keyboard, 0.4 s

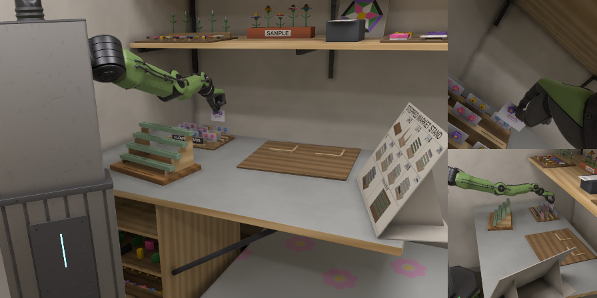R -39 420 1906, 20 95 24, 44 -31 84, 0, tips 21 47 122, 21 58 126, 5 34 78, -9 33 67. Base. Camera 559, -1 30 95, 100 3 0

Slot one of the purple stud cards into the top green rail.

> r35
